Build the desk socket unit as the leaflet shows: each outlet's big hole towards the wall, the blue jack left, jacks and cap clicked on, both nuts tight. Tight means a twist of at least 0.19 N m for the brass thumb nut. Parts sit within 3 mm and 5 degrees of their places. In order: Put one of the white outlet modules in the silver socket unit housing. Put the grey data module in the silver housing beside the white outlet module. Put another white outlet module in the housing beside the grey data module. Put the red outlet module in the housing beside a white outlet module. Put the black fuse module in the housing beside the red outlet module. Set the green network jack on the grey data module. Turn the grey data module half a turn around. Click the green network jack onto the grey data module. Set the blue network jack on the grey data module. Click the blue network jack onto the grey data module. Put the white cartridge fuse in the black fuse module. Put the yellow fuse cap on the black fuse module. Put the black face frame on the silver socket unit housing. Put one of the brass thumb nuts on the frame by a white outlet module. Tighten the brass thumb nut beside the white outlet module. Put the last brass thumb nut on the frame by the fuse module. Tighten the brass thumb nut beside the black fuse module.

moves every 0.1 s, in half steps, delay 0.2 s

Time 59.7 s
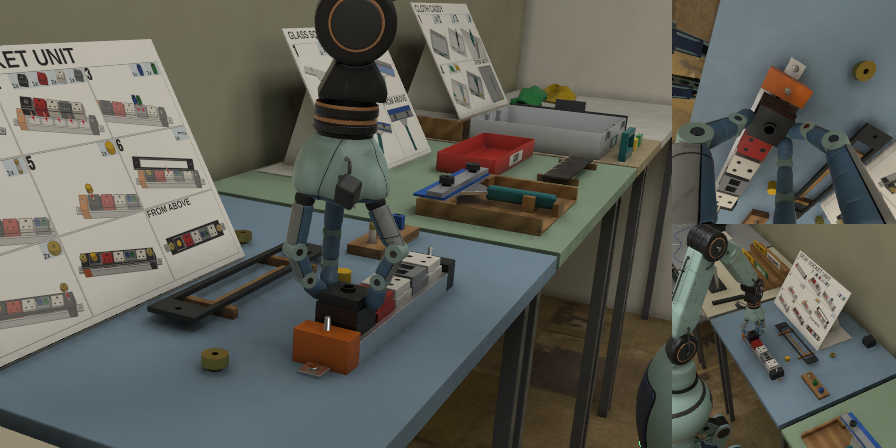C516 R503573449497600500411497545031t500455647i510508646m489508647e557441449

R500508500
R500508500
R500510500
R500510500
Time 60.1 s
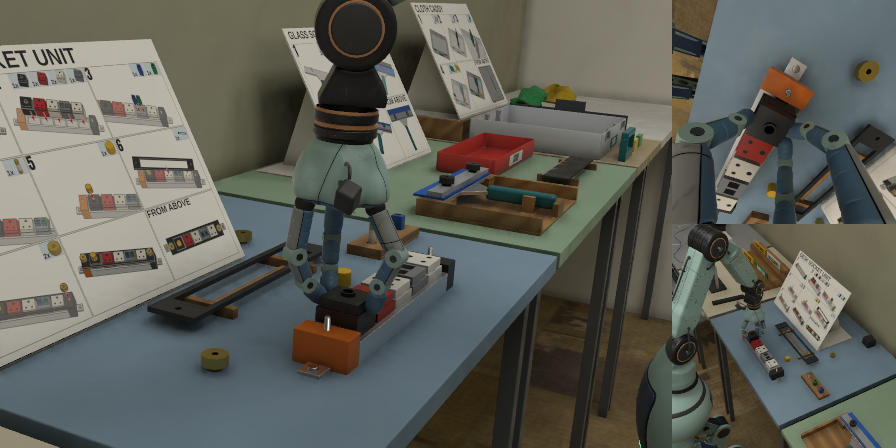C516 R503574449497600500411497545031t500455647i510508646m489508647e556441449

R500510500
R500508500
R500508500
R500506500
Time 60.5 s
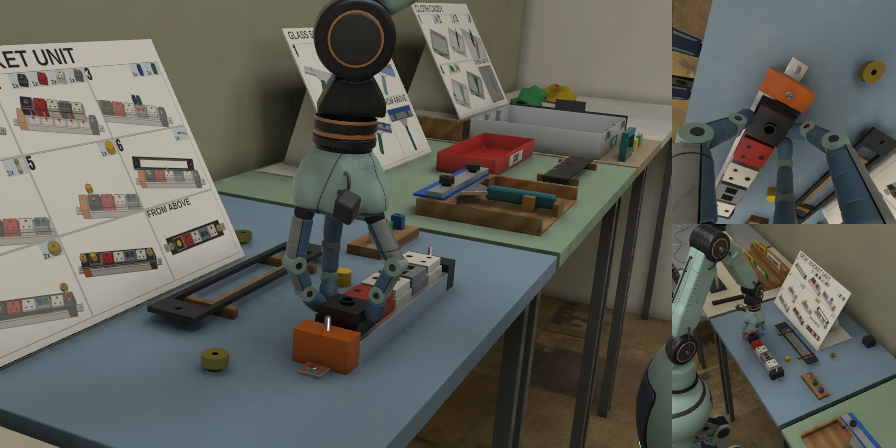C516 R503576449497600500411497545031t500455647i510508646m489508647e554442449

R500504500
R500500500t500500499i503498501m498498500
Ri505497501m497497500
Rt500501500i506496501m496496499
Rt500503501i505496500m497495499
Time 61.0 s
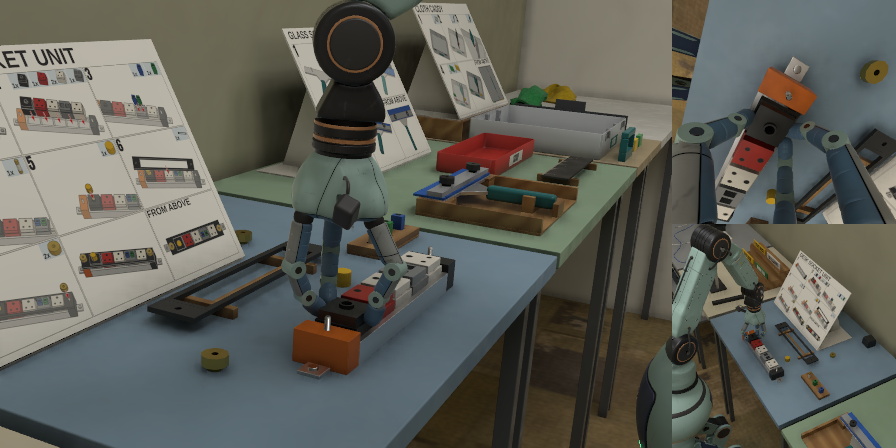C516 R503577449497600500411498545032t500454646i510508646m489508647e554442449

Rt500506501
Rt500508501i501496499
Rt500490500i509501500m490502499
Rt500481498i511502499
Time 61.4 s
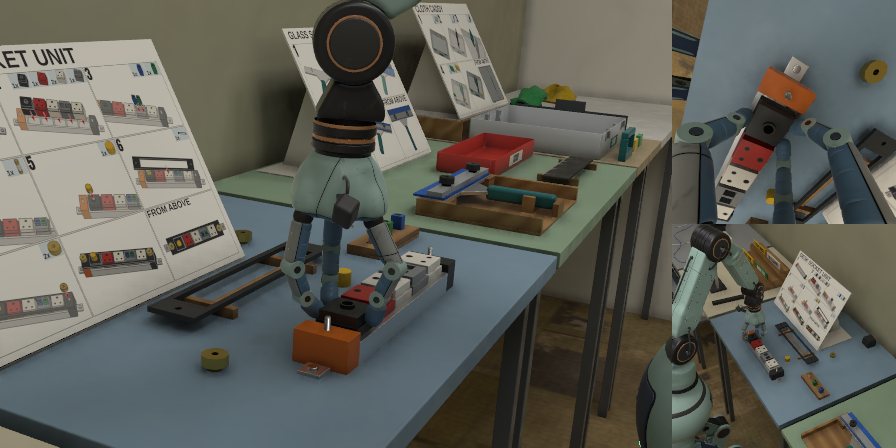C516 R503577449497600500411497545036t500453647i515507647m487507646e554442449

Rt500475496i510503499m490502498
Rt500493499i508505500m493504500
Rt500506501i499502501m500503501
Rt500511502i495500501m504501502
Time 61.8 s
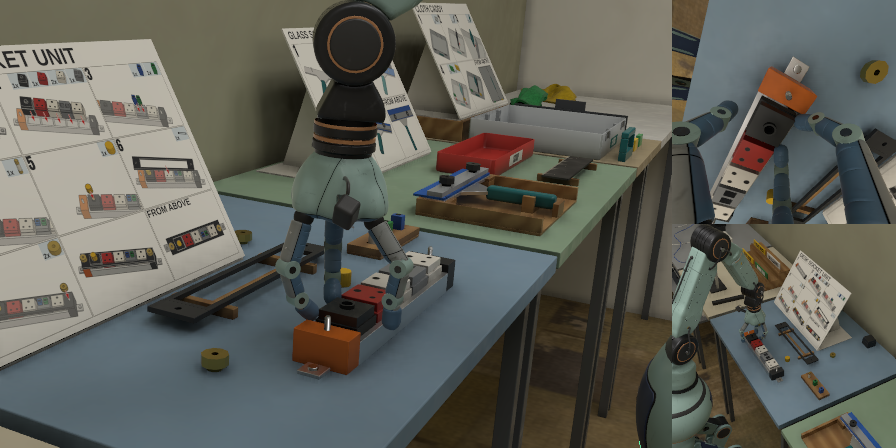C516 R503577449497600500411497545065t500432645i525510646m476510645e554443449

Ri489499501m505500501
Ri494500500
Rt500502500i498500500
Ri502501499
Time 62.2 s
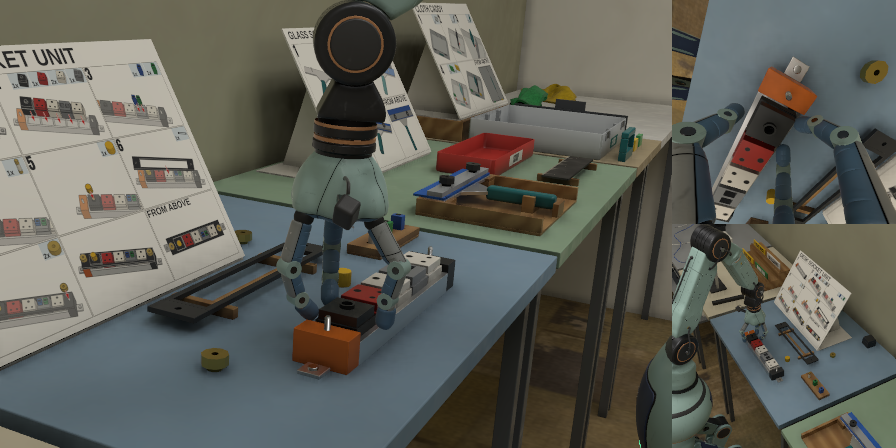C516 R503577449497600500411497545051t500443647i517511648m480511646e554442449

hold
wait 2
R502480501
R501462508500500503500
R509462536505500511500
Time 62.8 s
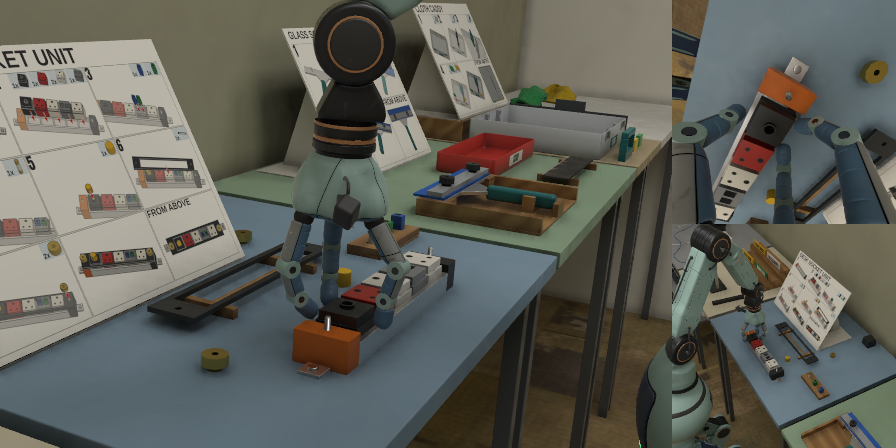C516 R503575449497600500411497545052t500444647i519511647m480511646e555442449

R516470568508500520500
R519474592512500525500
R523478607513500526500
R524484612512500521500
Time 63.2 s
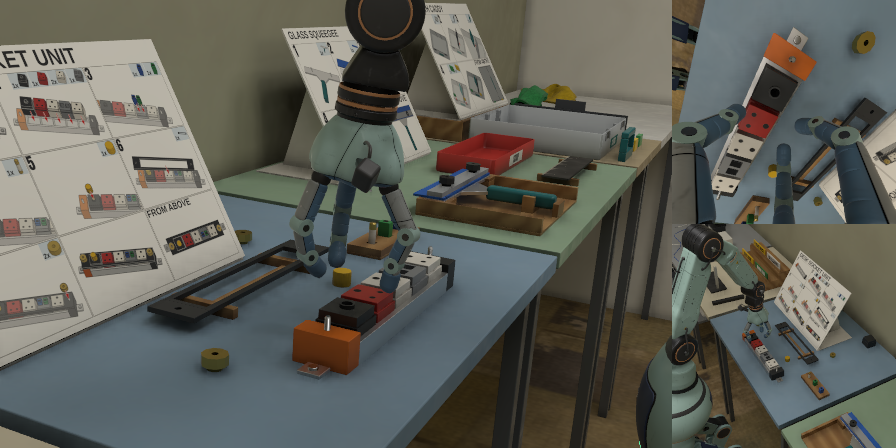C516 R505568463484599505412483544051t500444647i519512647m480511646e567436452

R522488614514500512500
R521494615511500505500
R522498618509500501500
R522500621510502497500
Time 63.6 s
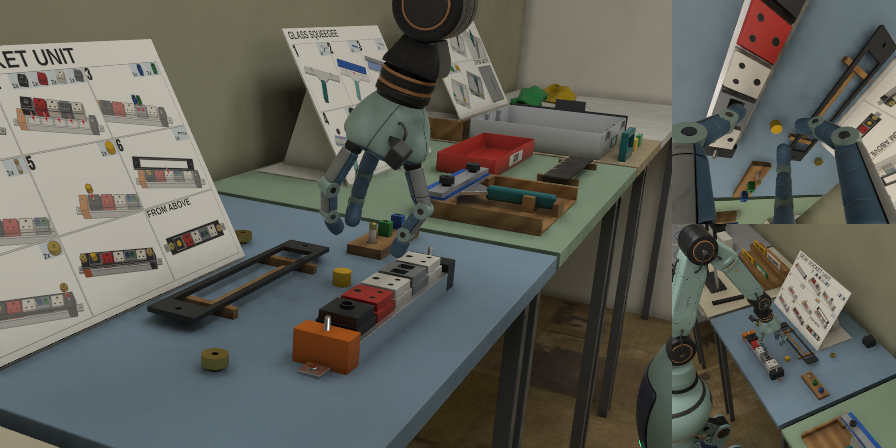C516 R509565484473596512414470542051t500444647i519512647m480511646e572435454

R523504619506502492500
R522508618499500487500
R521510620494500481500
R518516616486500475500
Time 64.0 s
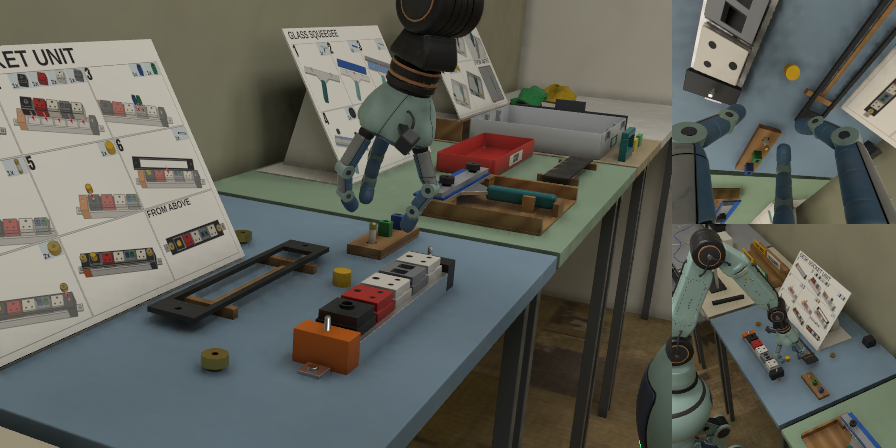C516 R513565510476596516413472541051t500444647i519512647m480511646e570437462

R517520610481502472500
R512524587483502476500
R508524557488500482500
R505516528
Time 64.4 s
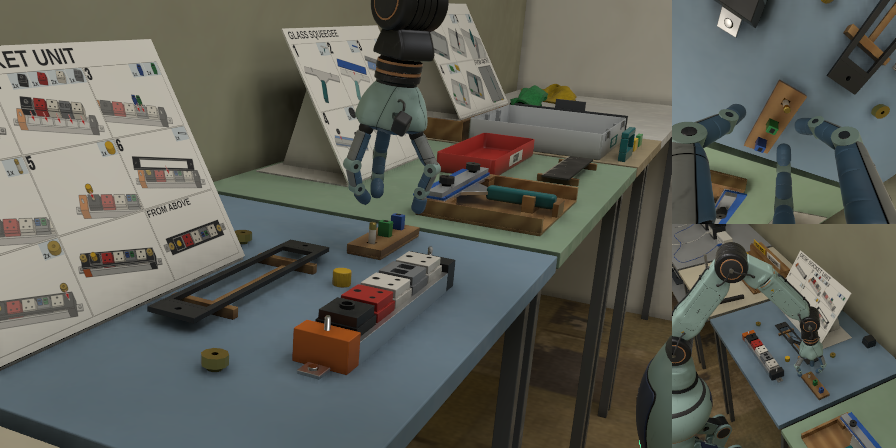C516 R518569535494600504410493544051t500444647i519512647m480511646e562447478

hold
hold
R500500497500500500500
hold
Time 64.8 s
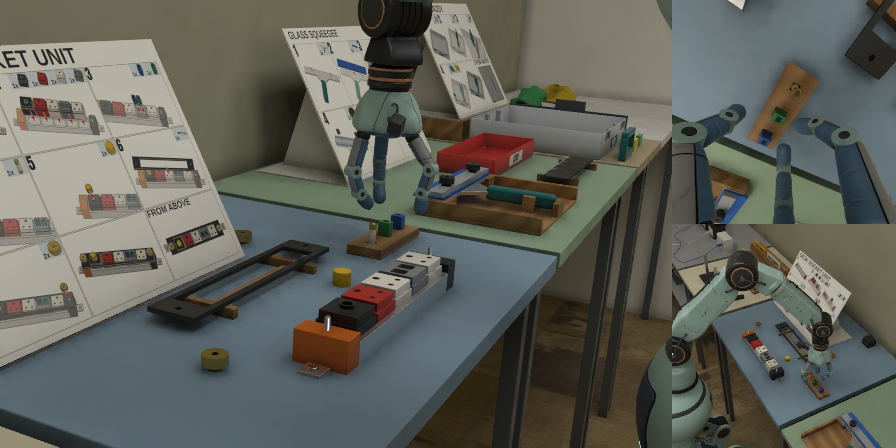C516 R519572540500600500410500543051t500444647i519512647m480511646e558453486

R500500500t500513500i496497500m505498500
Rt500522500
Rm504498500
Ri498499500
hold
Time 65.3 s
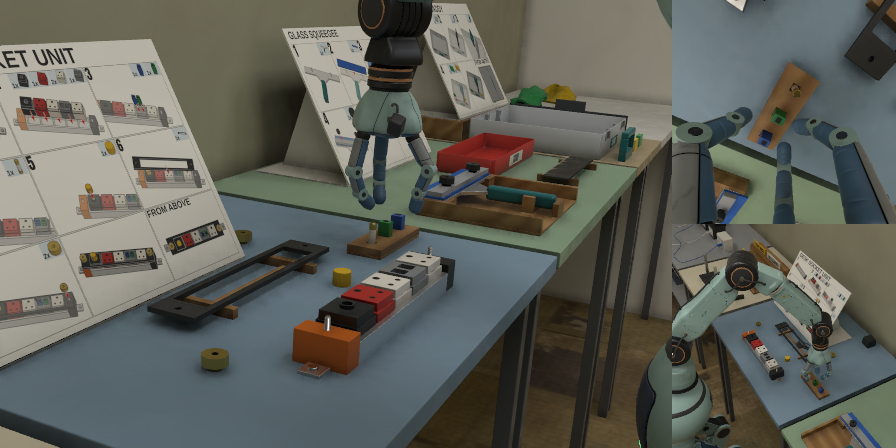C516 R519572540500600500410500543035t500460647i516509647m484510647e558453486

hold
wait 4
R499518502
R498534503
R498538503
